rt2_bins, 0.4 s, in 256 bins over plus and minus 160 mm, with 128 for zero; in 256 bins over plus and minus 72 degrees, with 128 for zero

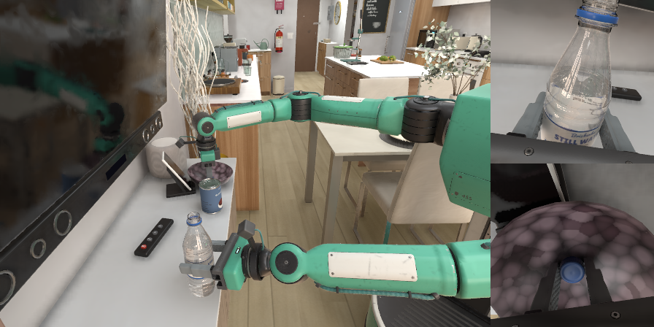R 533 -739 710, -1 0 -100, -44 -90 1, 29. L 794 -348 777, 58 -80 -17, -81 -59 0, 57. Camera 968 92 1214, -53 -73 -44, -80 60 -3

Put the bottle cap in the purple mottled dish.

0 129 127 131 128 127 128 154 128 128 128 128 128 128 137
